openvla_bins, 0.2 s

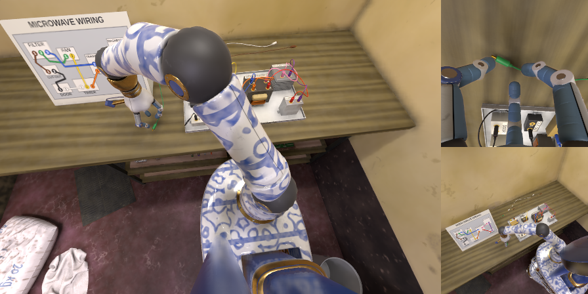R -271 -118 664, 1 38 93, 26 -89 36, 36, tips 0 -39 147, 17 10 146, -17 10 146. Base. Head -7 66. Camera 1455, 0 -41 -91

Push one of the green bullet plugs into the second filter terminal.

131 133 137 128 130 133 64 128 128 128 128 128 128 128 128 128 128 128 128 128 128
